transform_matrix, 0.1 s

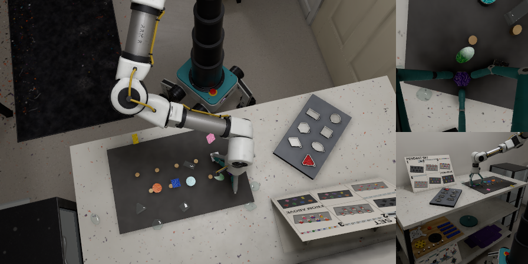R 470 -397 -11, 0 0 -100, -67 74 0, 44, tips 0 -28 168, 25 14 168, -24 14 168. Base. Camera 544 -661 1242, -21 22 -95, 74 67 -1
matrix: -0.744 -0.668 -0.002 0.470 -0.668 0.744 0.001 -0.397 0.001 0.002 -1.000 -0.011; gripper: 0.044; thumb: 0.000 -0.028 0.168; index: 0.025 0.014 0.168; middle: -0.024 0.014 0.168
base: 0.000 0.000 0.000

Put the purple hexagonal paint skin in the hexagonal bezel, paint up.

matrix: -0.744 -0.668 0.000 0.470 -0.668 0.744 0.000 -0.397 0.000 0.000 -1.000 -0.016; gripper: 0.043; index: 0.025 0.015 0.168
